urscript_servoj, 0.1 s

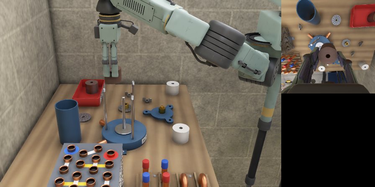R joints -59 114 74 89 -115 -105 -37, 715 78 227, -1 0 -100, 0 -100 0, 54. Torso joints 617. Base. Camera 563 933 568, 6 -89 -45, -100 -7 0
servoj([-1.0275, 1.9949, 1.2960, 1.5556, -2.0149, -1.8335, -0.6463])
rq_move(139)
set_torso([0.617])
set_base([0.000, 0.000, 0.0000])

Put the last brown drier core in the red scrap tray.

servoj([-0.8753, 1.9800, 1.3735, 1.4943, -1.9748, -1.7781, -0.7204])
rq_move(153)
set_base([0.000, 0.000, 0.0001])
